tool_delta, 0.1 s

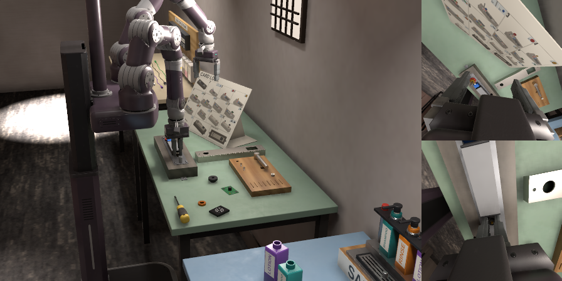R -143 870 2017, 0 100 1, 97 -1 26, 14. L -22 624 2323, -1 100 -1, 88 0 -47, 94. Base. Camera 938, 0 38 93, 100 0 0

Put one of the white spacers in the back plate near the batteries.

R500500505500500500486 L500500500 B500500500
